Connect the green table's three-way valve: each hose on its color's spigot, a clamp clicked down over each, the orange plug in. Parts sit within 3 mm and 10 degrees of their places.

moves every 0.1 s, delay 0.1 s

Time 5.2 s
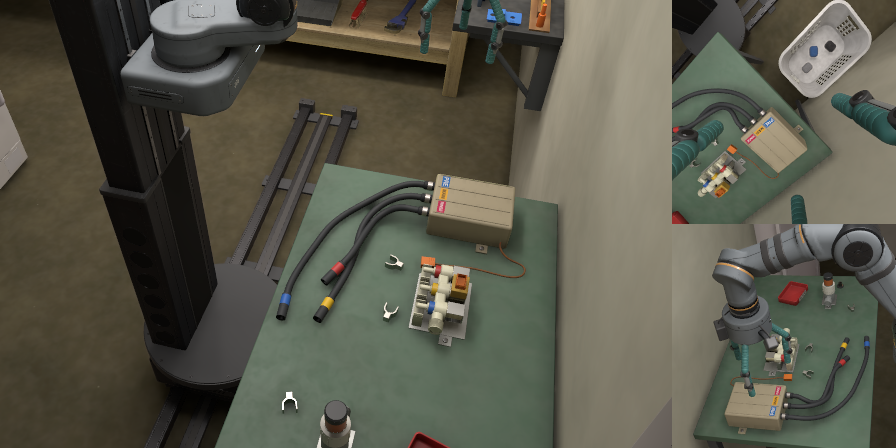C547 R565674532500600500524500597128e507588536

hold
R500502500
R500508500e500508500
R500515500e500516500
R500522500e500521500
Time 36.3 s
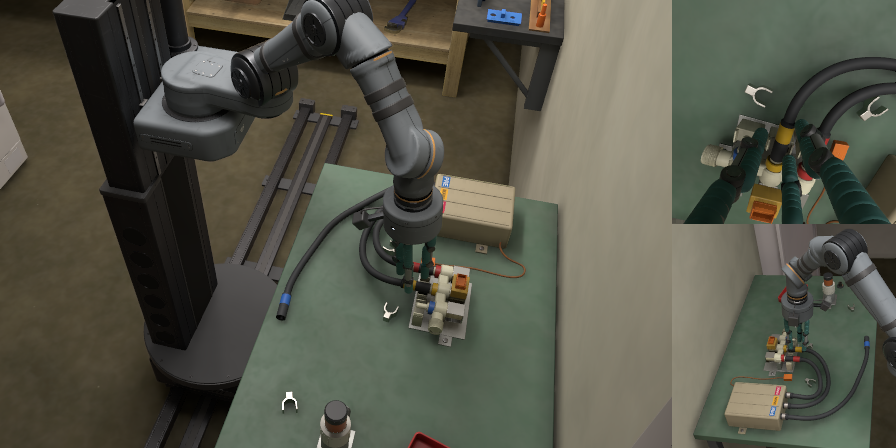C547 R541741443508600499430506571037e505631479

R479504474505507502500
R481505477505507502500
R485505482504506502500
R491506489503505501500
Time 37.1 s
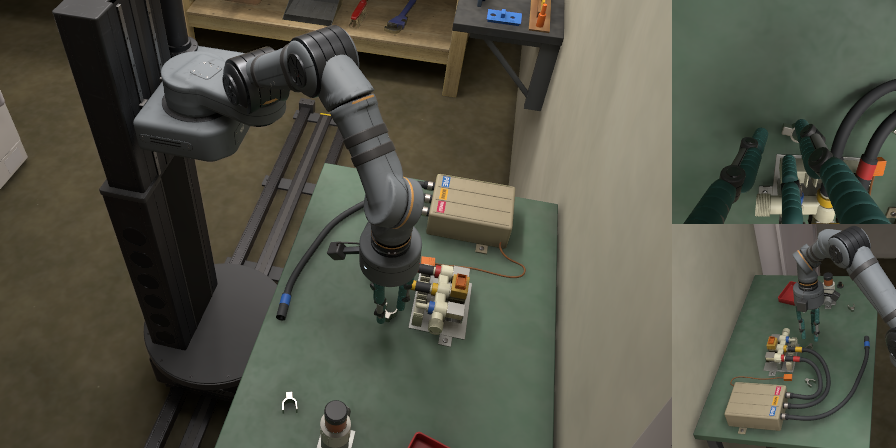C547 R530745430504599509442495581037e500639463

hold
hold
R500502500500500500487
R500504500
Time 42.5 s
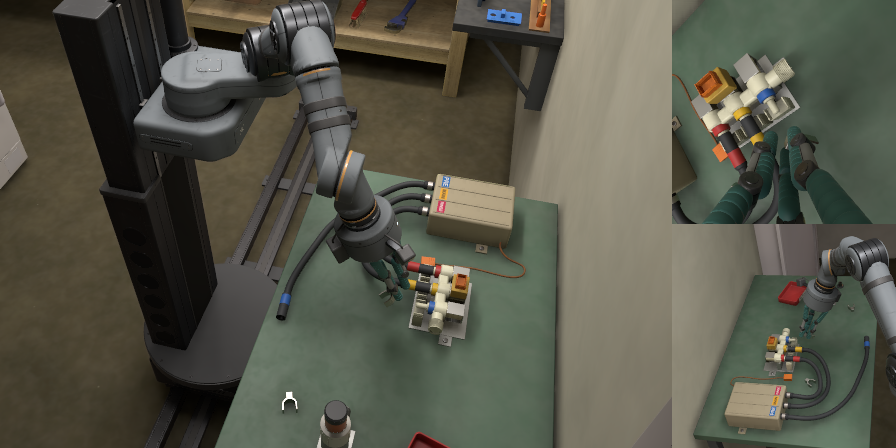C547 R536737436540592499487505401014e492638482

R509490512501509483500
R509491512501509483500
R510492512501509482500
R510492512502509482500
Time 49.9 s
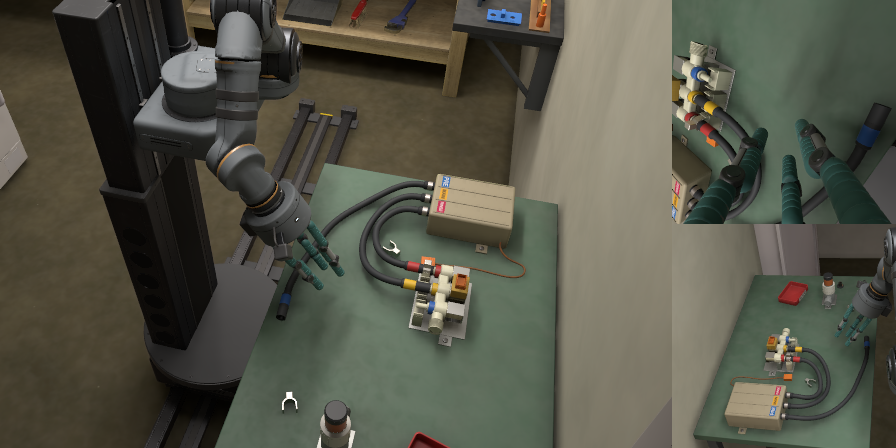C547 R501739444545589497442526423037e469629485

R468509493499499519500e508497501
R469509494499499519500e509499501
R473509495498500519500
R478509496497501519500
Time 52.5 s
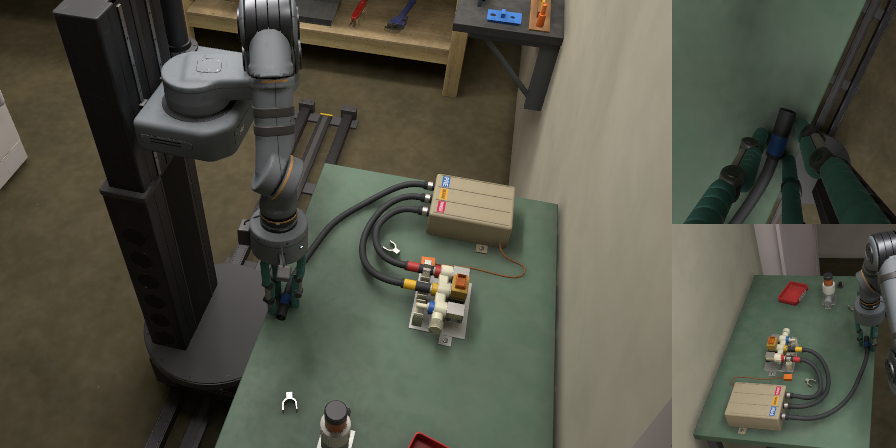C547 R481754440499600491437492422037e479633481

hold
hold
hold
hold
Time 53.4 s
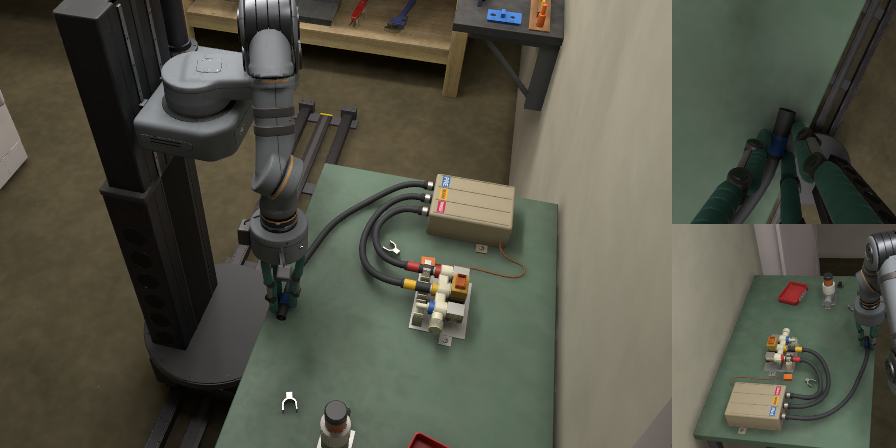C547 R482754440499600491437492422028e479633481

R500490500
R501486500500498500500
R504485500500495500500
R510488499500490500500
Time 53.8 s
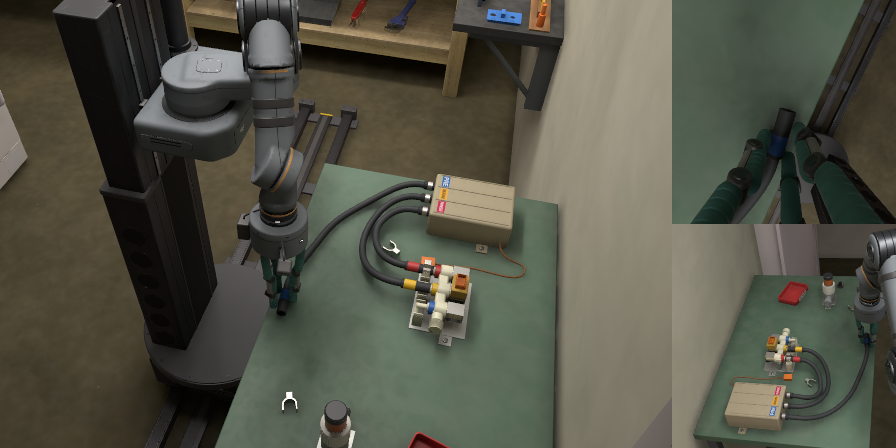C547 R482750440499600490439491421028e479631483

R515493498501485500500
R520496497501482500500
R523496497500482500500
R524497498500482500500
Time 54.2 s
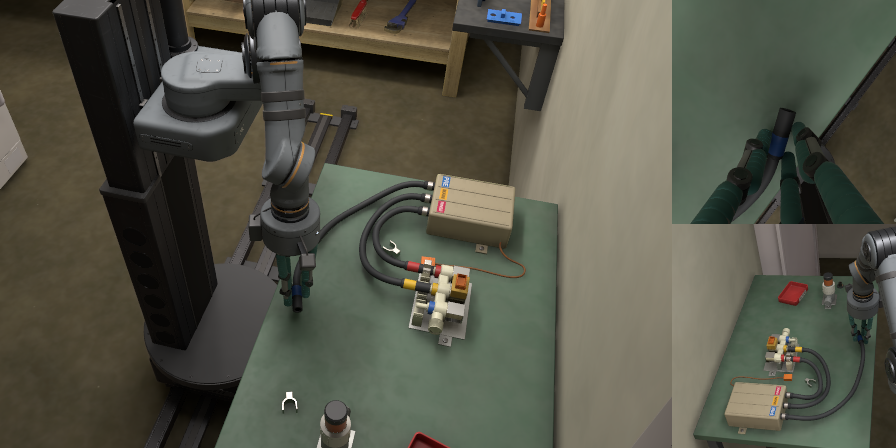C547 R489747439501600491458492409028e481629484

R524497498500482499500
R524497497500482499500
R524497497500482499500
R524498497500482500500
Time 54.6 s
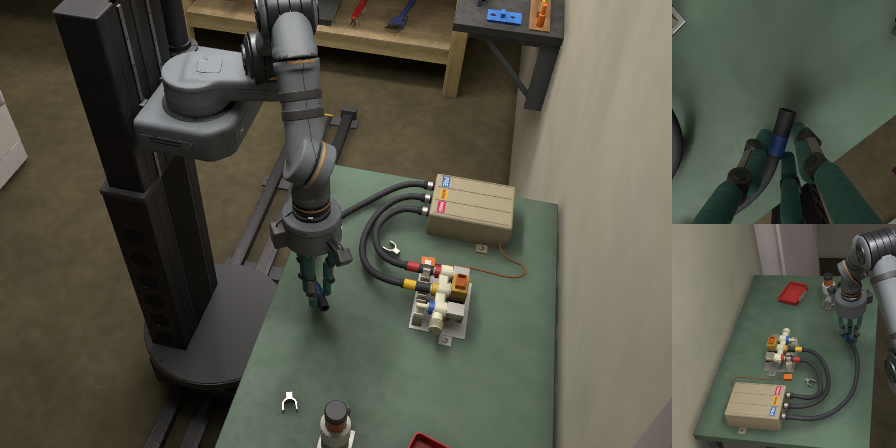C547 R499745438503600491484492402028e486630484

R525498498500481500500
R524499497500481499500
R524499497500482499500
R524499497500482499500
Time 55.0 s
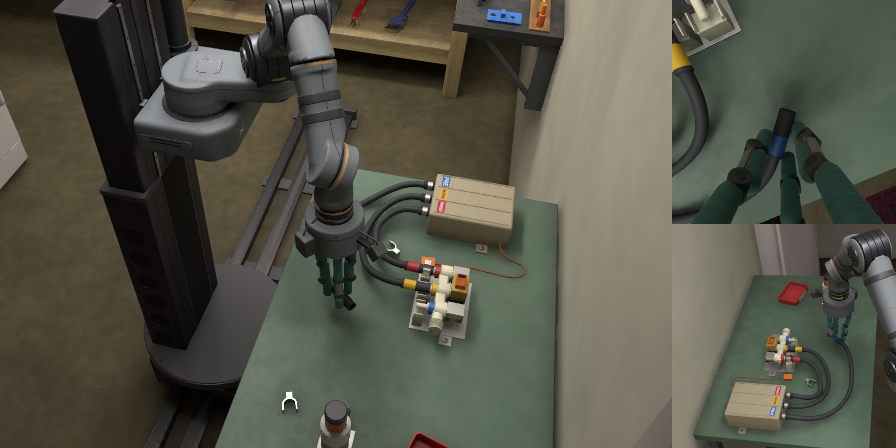C547 R509745437505600493512492401028e490631483

R524499498500482500500
R524500498500482500500
R524501497500482499500
R523501497500482499500
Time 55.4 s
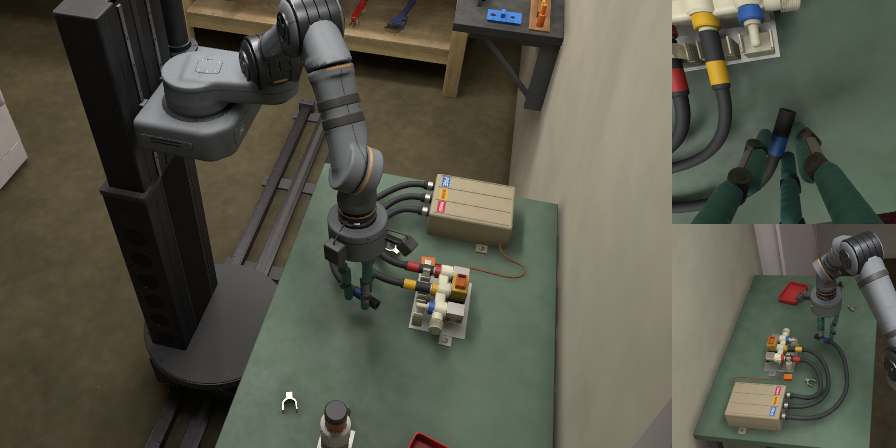C547 R520745436507600495538492408028e495633481

R523501497499482499500
R521502498499482500500
R518502498500482500500
R514501498500484500500
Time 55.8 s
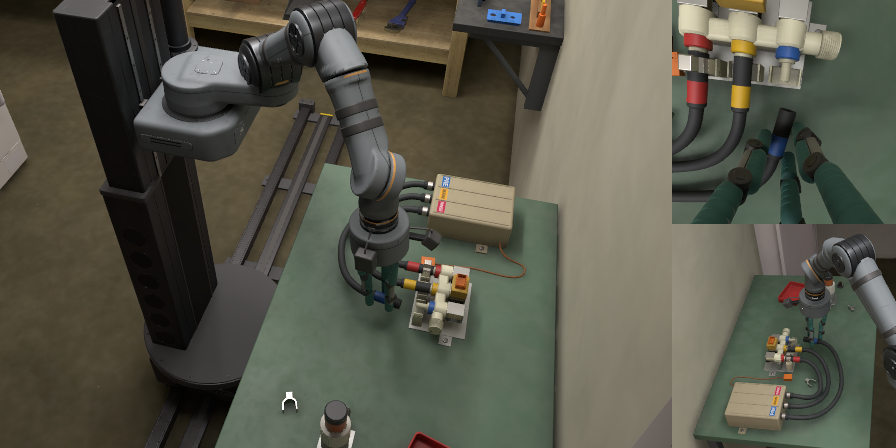C547 R529745435508600496561492421028e500636479

R511500498500488499500
R508500499500493499500
R506500499
hold
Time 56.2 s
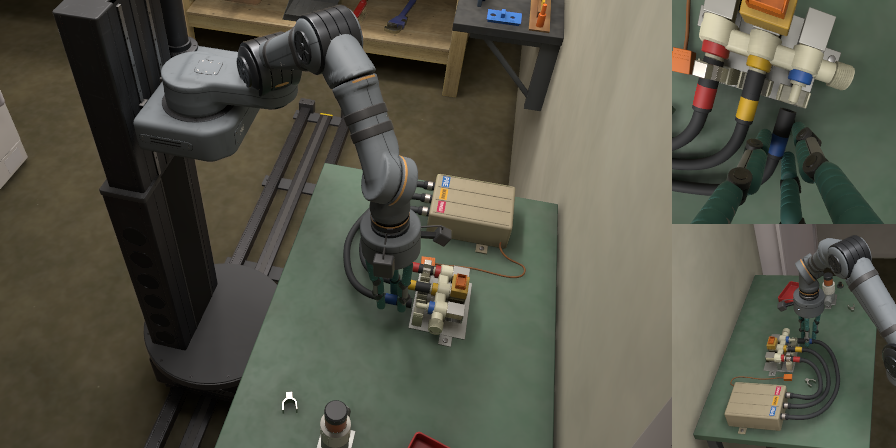C547 R534746434509600498572492431028e502638477

hold
hold
R501499499
R503499498501501499500
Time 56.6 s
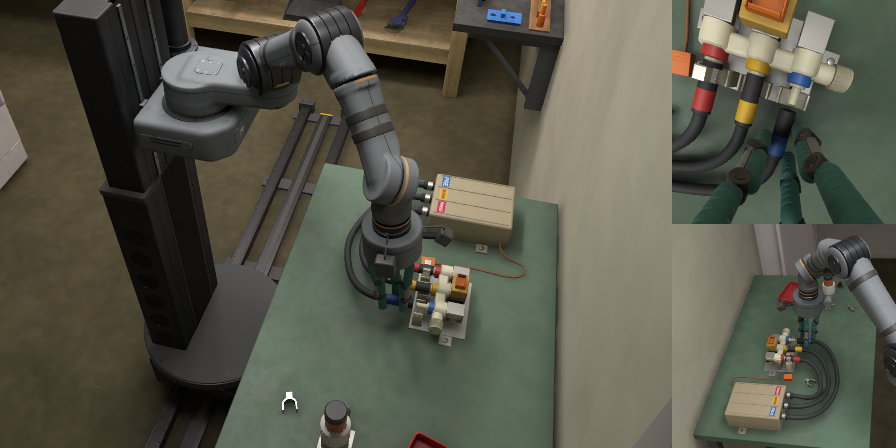C547 R534746434510600498572492431028e502638476

R505500497
R505500497
R507500498
R509500499
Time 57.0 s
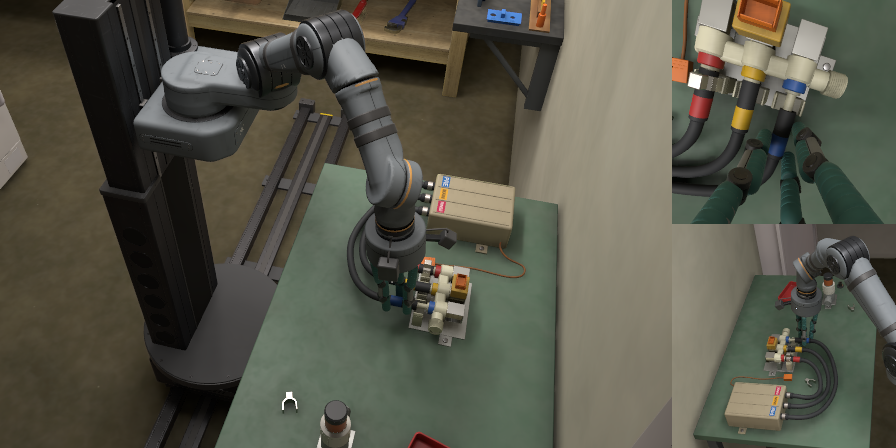C547 R536746433510599499571492430028e503639475

R512500497
R515500496499500499500
R516500496499500498500
R517500495498500496500
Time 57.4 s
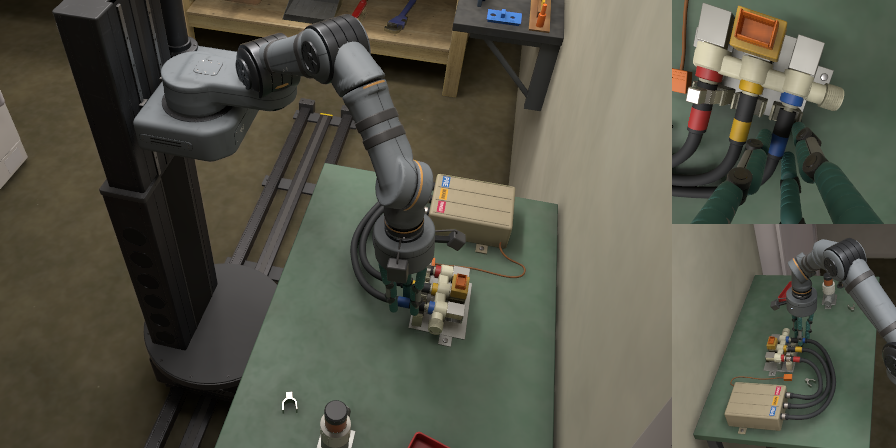C547 R539746432510600499571492430028e505640474

R519500495498500495500
R522500494498500494500
R524500493
R525500493497500494500
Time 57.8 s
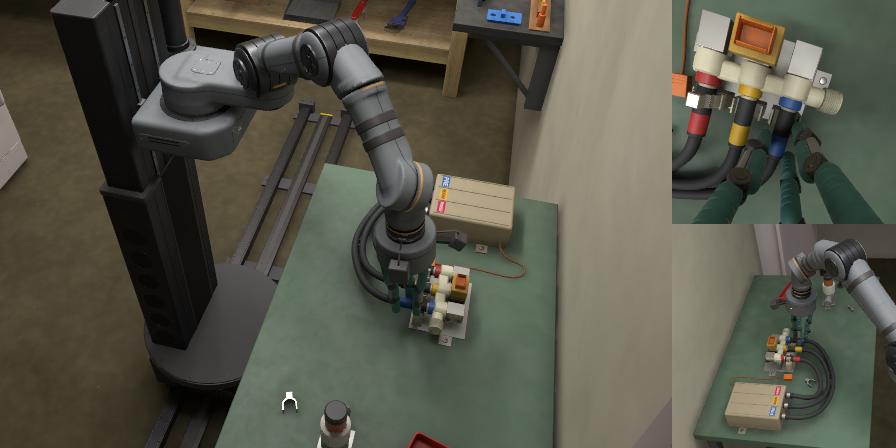C547 R540746432511599500571492430028e506642473

hold
hold
R516500495497500496500
R508500497497500498500
R502500499498500499500
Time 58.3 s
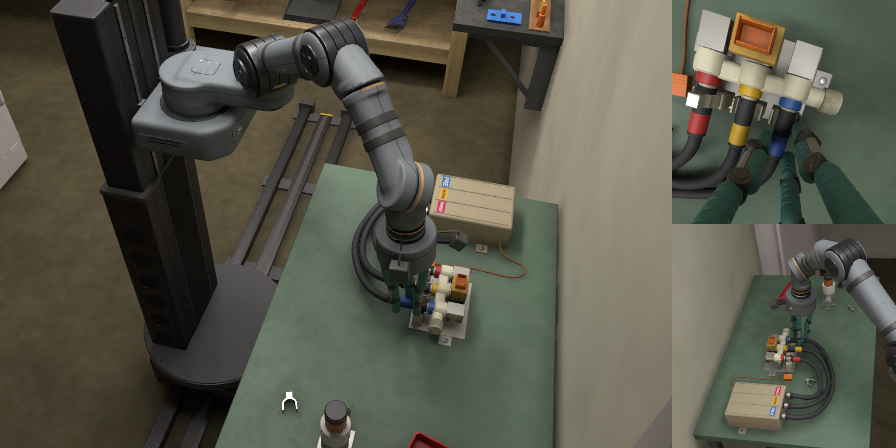C547 R540746432511599499571492431028e506642473

R498500500499500500500
R497500501
hold
hold
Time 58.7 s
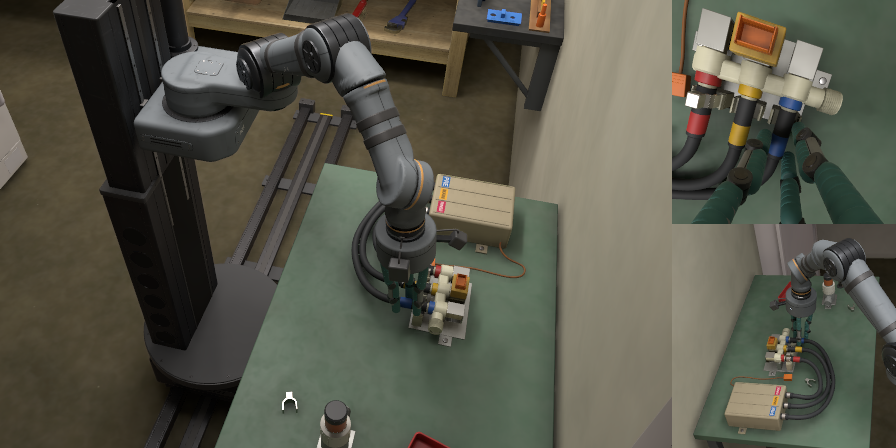C547 R540746432511599498571491431028e505640475

R498500500501500501510
R499500500501500501509
R500500500
hold
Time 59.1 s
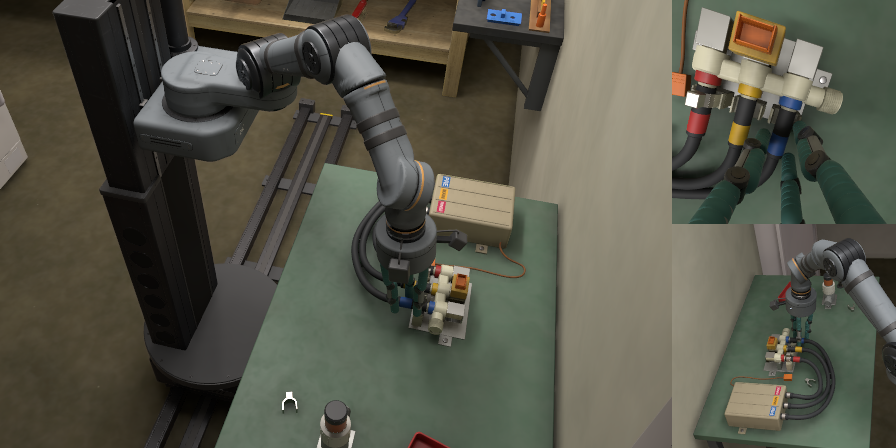C547 R540746432510599499571492430035e505640474

hold
hold
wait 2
R500495500
R500491500
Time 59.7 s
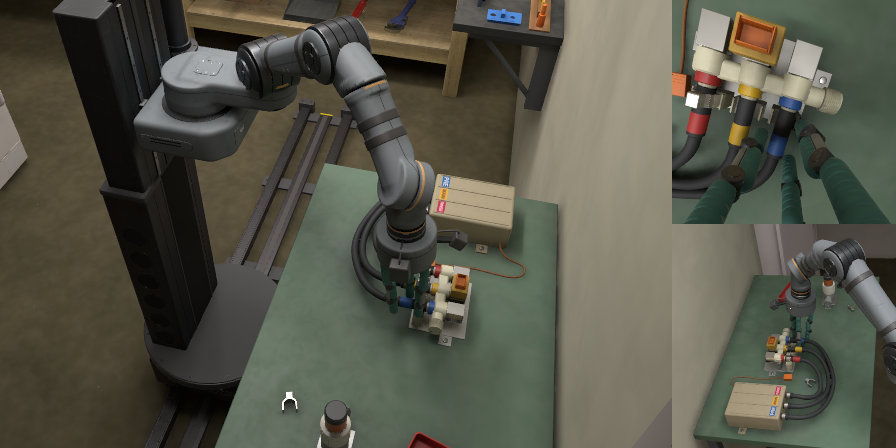C547 R540746432510599499571492430037e505641474

R500487503
R500486508500500501500
R500486519501500503500
R500489529502500504500
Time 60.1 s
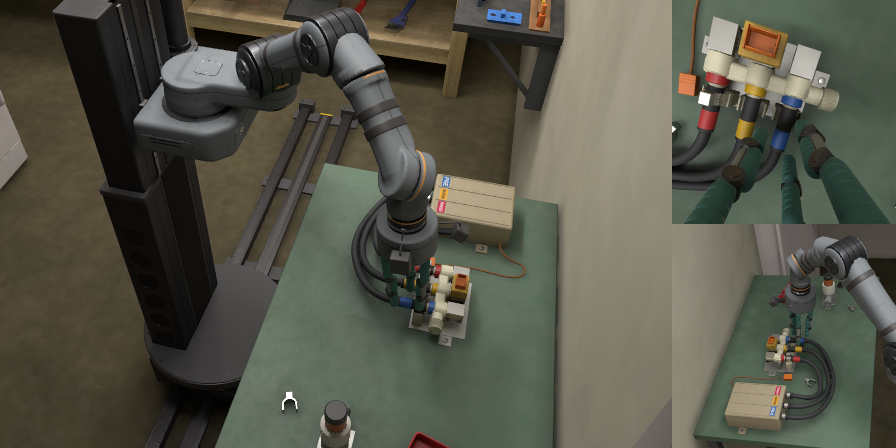C547 R540741433510600498571492431037e504637477

R501491537502499505500
R501493541503500505500
R501497543503500505500
R501501543503500505500
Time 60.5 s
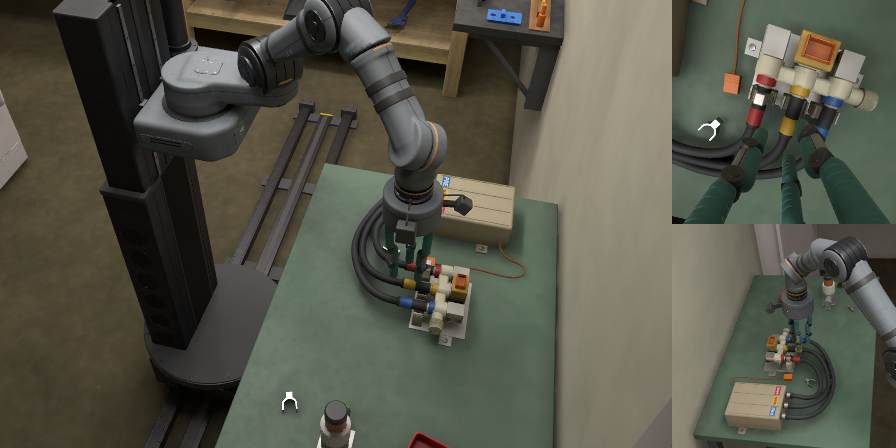C547 R540736448504600501572498431037e506632486

R501505540503499505500
R501508537503499505500
R501512528503500504500
R500516519502500504500
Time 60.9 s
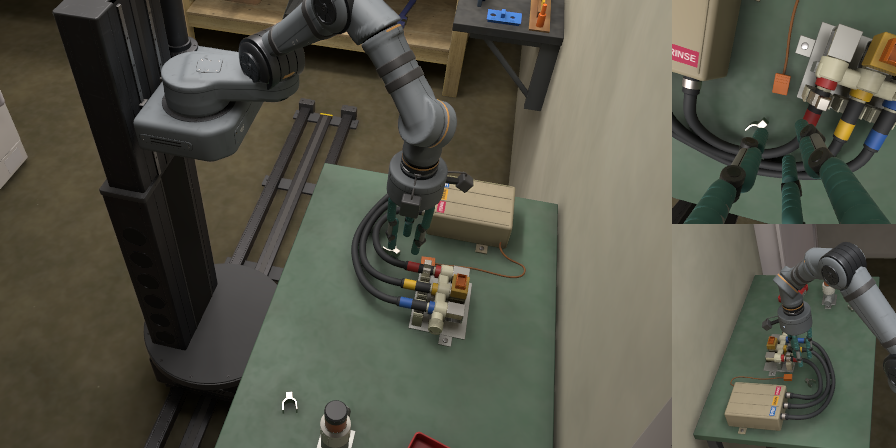C547 R540738465497600505572506431037e509630496

R499520509502500503500
R500522503
R500518499
R500511499500500500500
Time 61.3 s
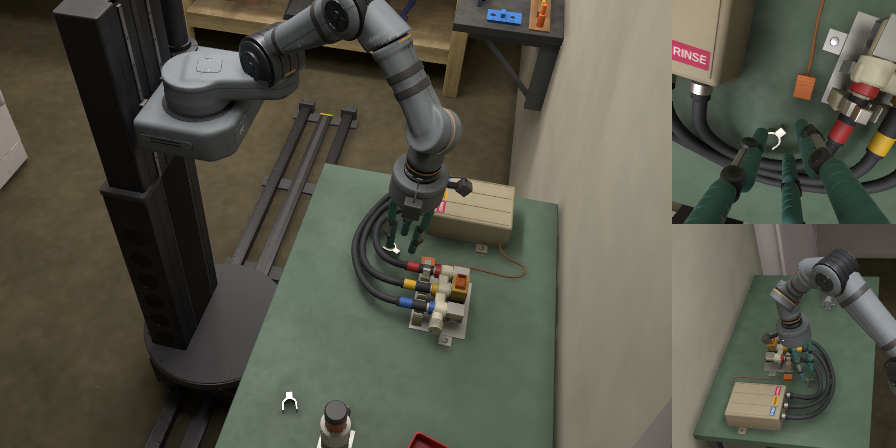C547 R540746470493599507572510431037e513635496

R500505500
hold
hold
hold
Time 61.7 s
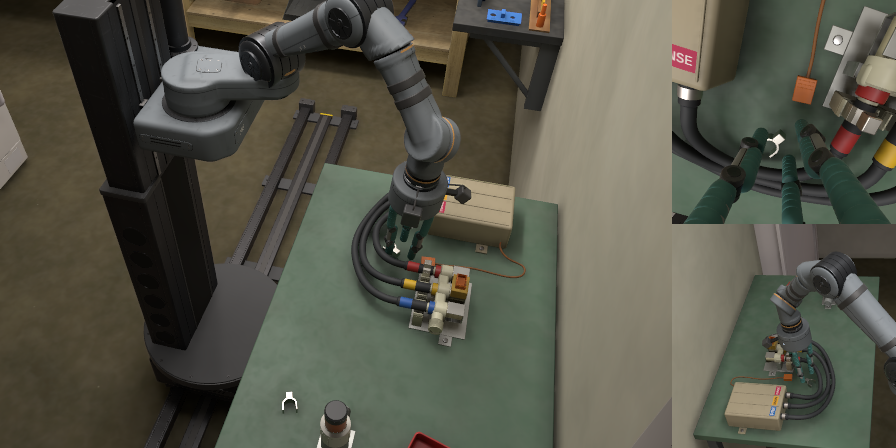C547 R540749470492599507572511431037e514636495

R500500500500499500487
hold
R500501500
R499503501
R499508501
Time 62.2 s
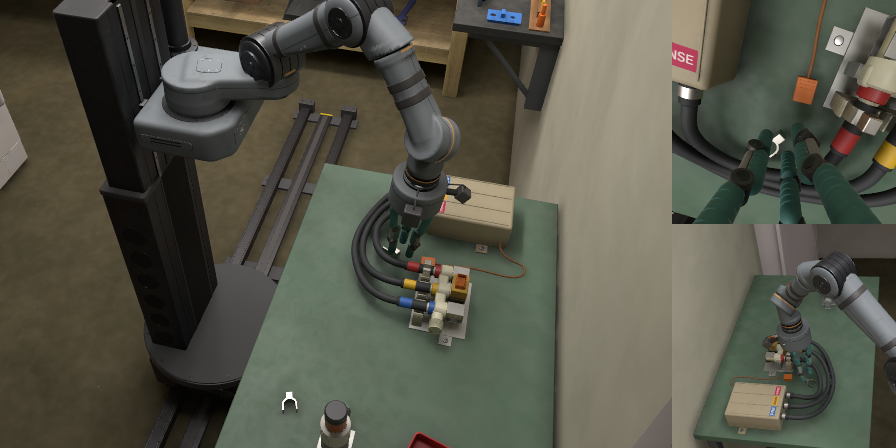C547 R540749470492599507573511432024e514636495

R500512500
R500512500500499500500
R500510500
R500505500
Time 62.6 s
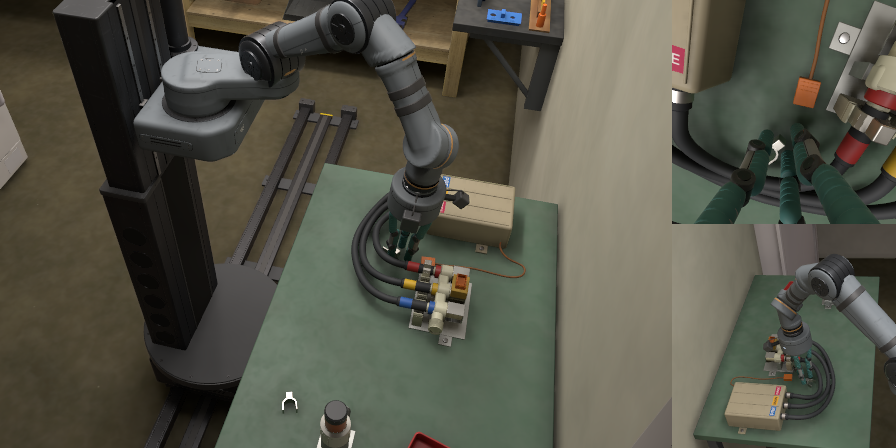C547 R540754471492599507573511432024e515639494

hold
hold
hold
R500500500500500500489
hold
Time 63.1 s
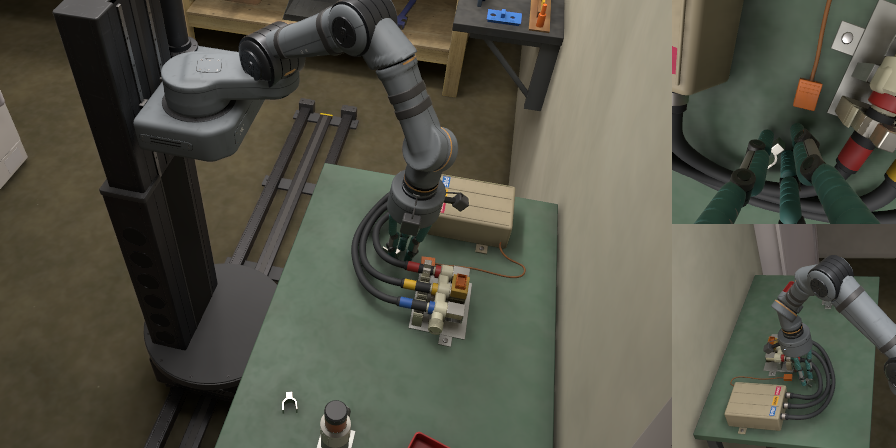C547 R540755471492599507573511433024e516639493

hold
hold
hold
hold
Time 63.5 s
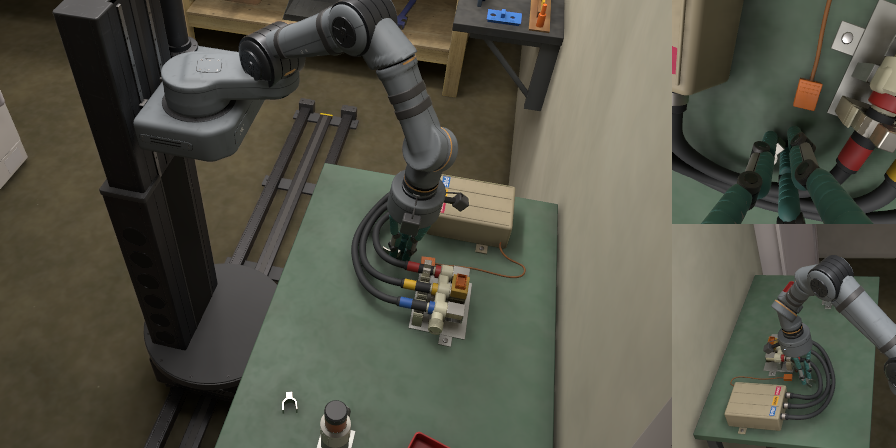C547 R540755471492599507573511433015e516639493

R500495500500500500491
R500488500
R500478500
R500471500500500499500
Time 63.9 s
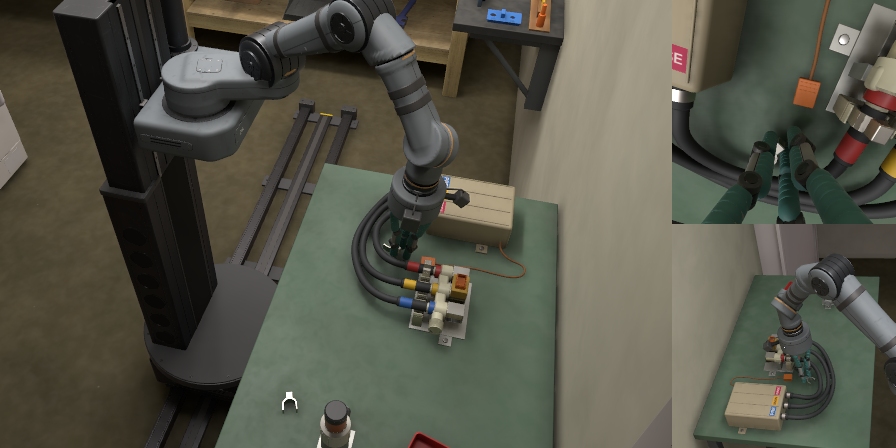C547 R540751471492599507573510433015e515638494

R501470499502498496500
R502474497504496492500
R503482494505495487500
R504488492504495483500
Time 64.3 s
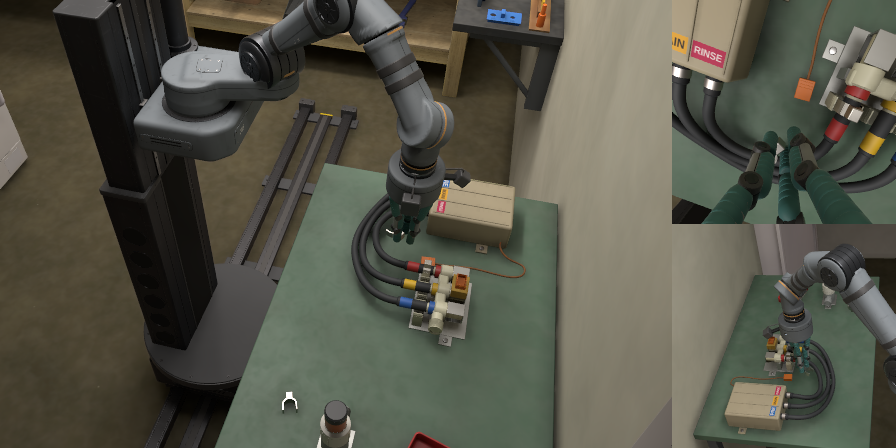C547 R541740470501600510576506436014e509631496

R504491490502496482500
R505491488501496481500e478495494
R505491486499497481500
R505492487497498481500
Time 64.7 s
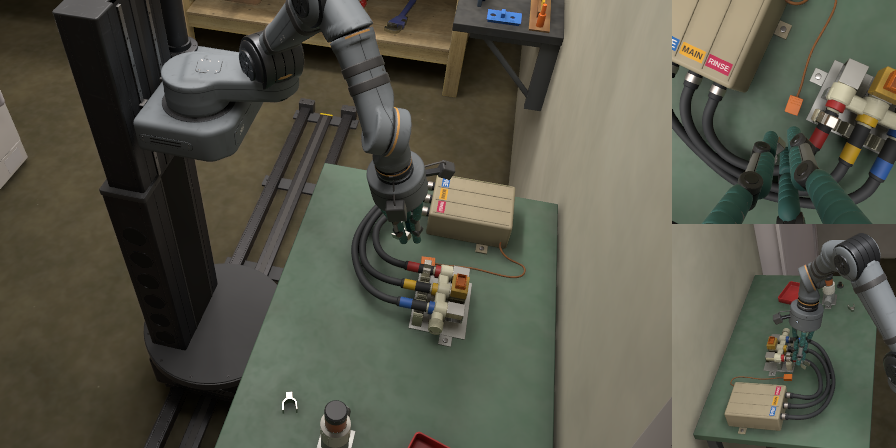C547 R543736465527595514579486441014e500627493

R505492487495499481500
R504493487494499482500
R503494487493500483500
R504496487492500483500
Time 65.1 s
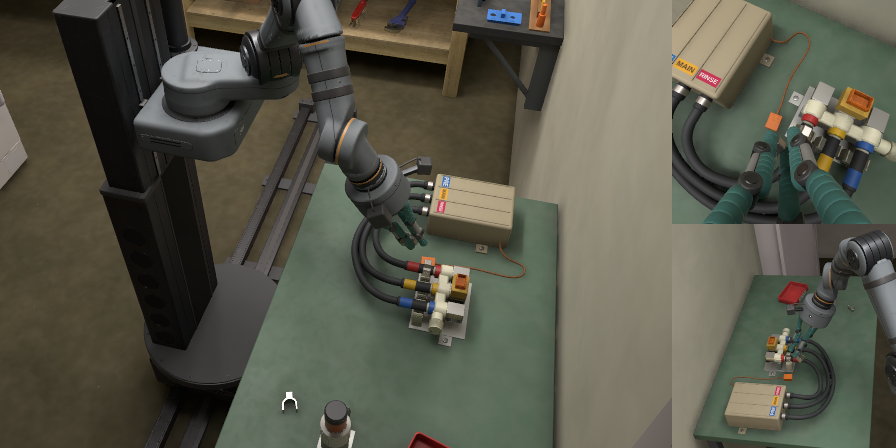C547 R545732460551586508573462444014e492626491

R504496487490500482500
R503497488490500483500
R502497487489500484500
R502498487488500485500
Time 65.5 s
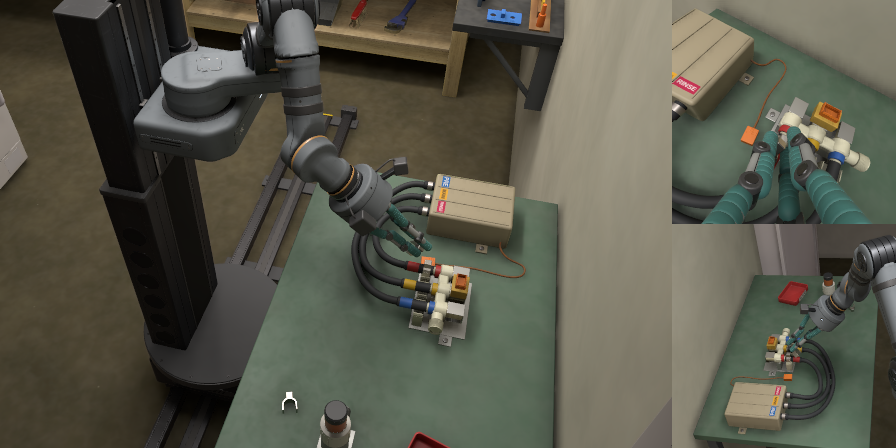C547 R546731454571570497560437450014e486631490

R501499488488500485500
R500500489488500485500
R500501489487500485500
R500503488486499485500
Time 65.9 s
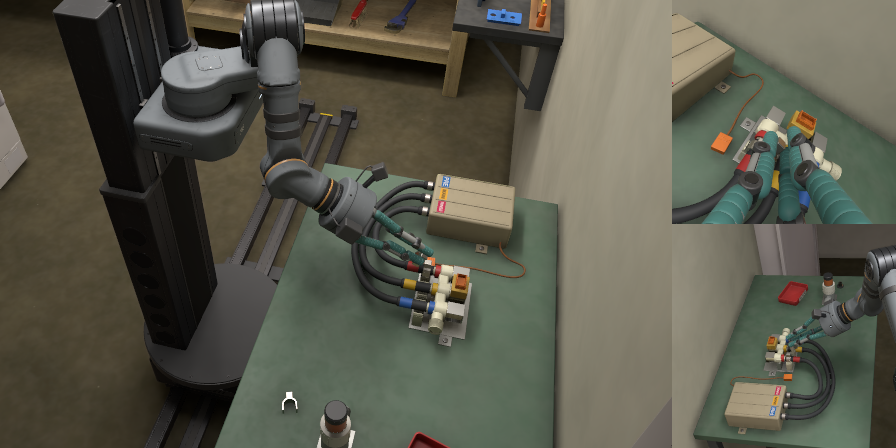C547 R547731449585551486543418462014e480640488

R500503489486499486500
R499503491486500487500
R499503493486500487500
R499502495486499487500
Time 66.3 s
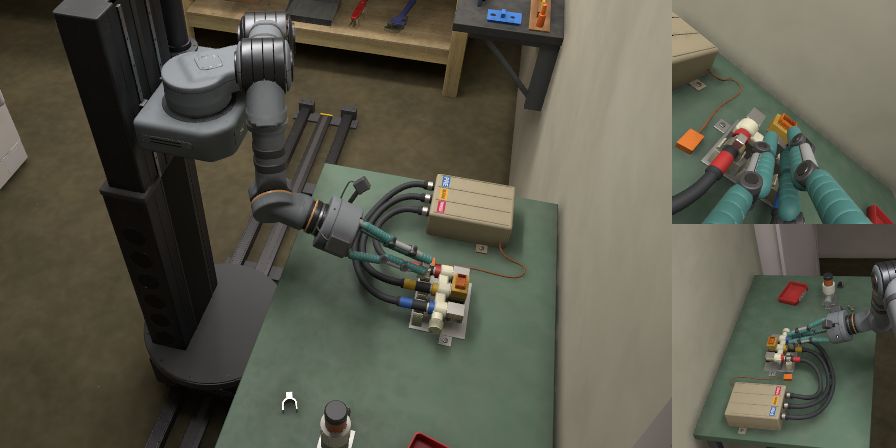C547 R546732445593529478525405481014e476654483

R500504497488499489500
R500505499491499492500
R500506500495499495500
R500505500
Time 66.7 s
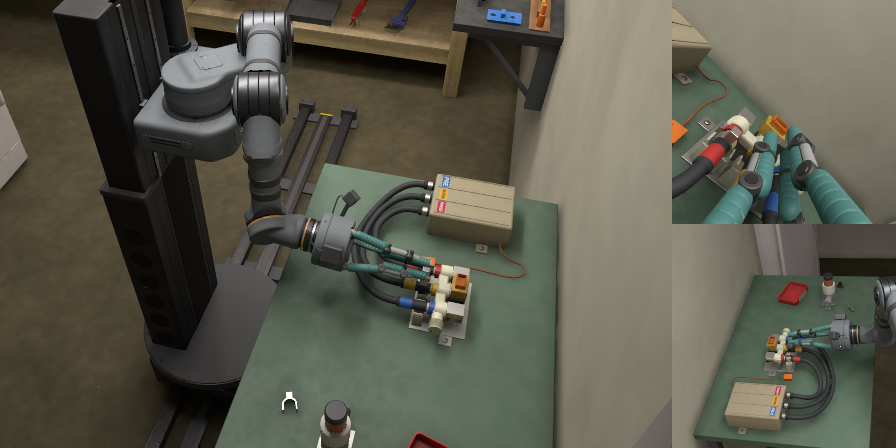C547 R546734443597511477511401497014e473669480

hold
hold
hold
hold
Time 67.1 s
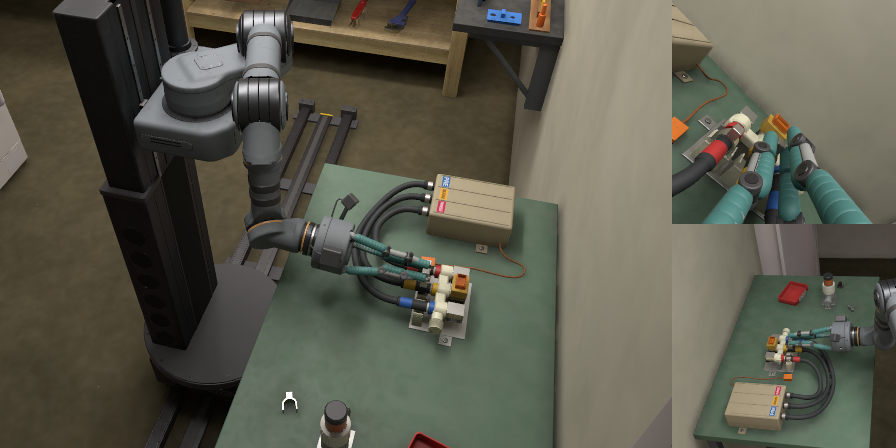C547 R546735443597510477510401497014e473671479

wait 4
R500504500498500499500
R499508500497500498500
R499510500498500498500
R500509500
